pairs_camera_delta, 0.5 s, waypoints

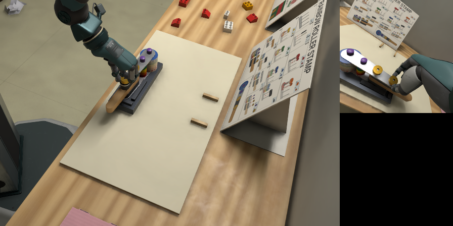R -122 -96 911, -2 52 85, 88 41 -23, 8, tips 5 30 123, 17 62 125, 6 43 69. Base. Camera 763, 10 -62 -78

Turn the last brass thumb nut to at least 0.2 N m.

position x=-1 y=+0 z=-1 rotation rx=+0.0 ry=+0.1 rz=+0.2 grip=+10 thumb thumb_x=+8 thumb_y=-7 thumb_z=+1 index index_x=+2 index_y=+6 index_z=+0 middle middle_x=+0 middle_y=+0 middle_z=+1 | base forward=+0 left=+0 turn_left=+0.0
